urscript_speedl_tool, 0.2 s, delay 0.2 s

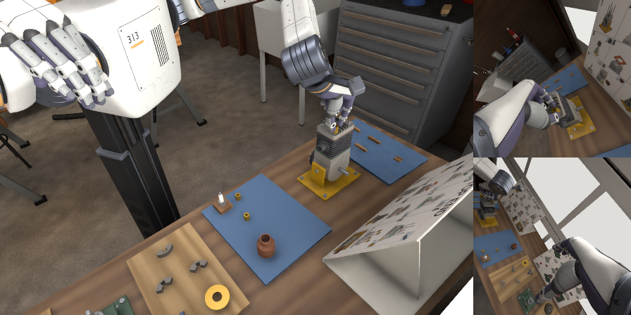R -240 173 363, 0 100 0, 91 0 -41, 96, tips 15 -12 123, 21 106 124, 4 106 125, -13 107 122, -28 104 102. L 191 449 591, 0 100 0, -78 0 -63, 3, tips 15 -34 125, 15 -62 126, 7 -43 74, -10 -41 66, -22 -39 59. Base. Camera 668, -7 67 74, 99 10 0

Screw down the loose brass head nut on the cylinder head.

speedl(in_tool([0.000, 0.000, 0.000, 0.00, 0.00, 0.00]), a=5) # right
rq_move(0) # right
set_thumb([0.000, 0.000, 0.000]) # right
set_index([0.000, 0.000, 0.000]) # right
set_middle([0.000, 0.000, 0.000]) # right
set_ring([0.000, 0.000, 0.000]) # right
set_little([0.000, 0.000, 0.000]) # right
speedl(in_tool([0.002, -0.002, 0.000, 0.00, -0.01, 1.65]), a=5) # left
rq_move(255) # left
set_thumb([0.000, -0.010, -0.001]) # left
set_index([0.000, 0.009, -0.004]) # left
set_middle([0.000, 0.000, -0.011]) # left
set_ring([0.000, 0.000, -0.011]) # left
set_little([0.005, 0.001, -0.008]) # left
set_base([0.000, 0.000, 0.00])
